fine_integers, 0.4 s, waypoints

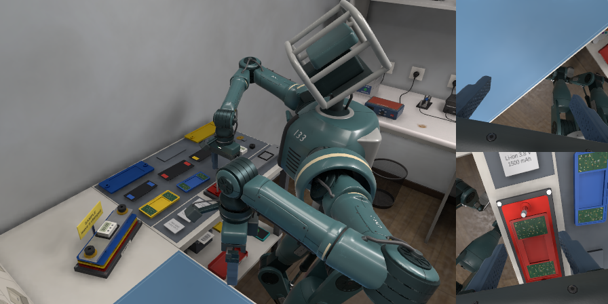R 342 -165 103, 0 0 -100, 82 -57 0, 73. L 273 370 259, 0 0 -100, 0 -100 0, 110. Base. Camera 254 885 849, 6 -84 -54, -100 -8 2
34198,-16534,10264,27799,14593,18,7263,27309,36991,25949,-31411,-11,-15,11000,0,0,0

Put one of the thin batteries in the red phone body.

43334,-4731,9965,27862,14472,54,7263,27353,37008,25964,-31424,-15,-6,11000,1,0,-1
